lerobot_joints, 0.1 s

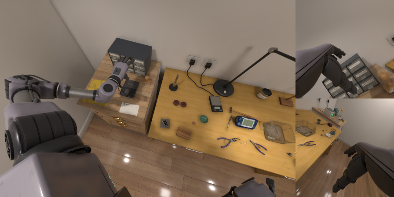R joints 10 6 118 -26 -98 48, 469 -383 960, 14 -3 -99, 55 -83 10, 96, tips 15 -12 123, 26 105 124, 5 106 125, -16 106 122, -40 102 103. L joints -45 65 125 -47 -64 113, 403 478 995, 59 36 -72, -62 -37 -69, 96, tips 15 12 123, 26 -106 124, 5 -106 125, -16 -106 121, -40 -101 103. Torso joints 616. Base. Camera 199 48 1547, 27 34 -90, 78 -63 0
{"right_j1.pos": 10.1, "right_j2.pos": 6.0, "right_j3.pos": 118.4, "right_j4.pos": -25.8, "right_j5.pos": -97.6, "right_j6.pos": 47.8, "right_grip.pos": 100, "right_thumb_x.pos": 15.0, "right_thumb_y.pos": -12.0, "right_thumb_z.pos": 123.1, "right_index_x.pos": 25.9, "right_index_y.pos": 105.4, "right_index_z.pos": 124.4, "right_middle_x.pos": 5.0, "right_middle_y.pos": 106.3, "right_middle_z.pos": 125.3, "right_ring_x.pos": -16.1, "right_ring_y.pos": 106.2, "right_ring_z.pos": 121.7, "right_little_x.pos": -39.7, "right_little_y.pos": 102.0, "right_little_z.pos": 103.2, "left_j1.pos": -45.4, "left_j2.pos": 65.4, "left_j3.pos": 124.6, "left_j4.pos": -47.2, "left_j5.pos": -64.1, "left_j6.pos": 113.0, "left_grip.pos": 100, "left_thumb_x.pos": 15.0, "left_thumb_y.pos": 12.4, "left_thumb_z.pos": 122.7, "left_index_x.pos": 25.9, "left_index_y.pos": -105.5, "left_index_z.pos": 124.4, "left_middle_x.pos": 5.0, "left_middle_y.pos": -106.3, "left_middle_z.pos": 125.2, "left_ring_x.pos": -16.1, "left_ring_y.pos": -106.0, "left_ring_z.pos": 121.4, "left_little_x.pos": -39.6, "left_little_y.pos": -101.5, "left_little_z.pos": 103.5, "t1.pos": 615.5, "forward.pos": 0.0, "left.pos": 0.0, "turn_left.pos": 0.0}

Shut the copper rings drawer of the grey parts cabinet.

{"done": true}
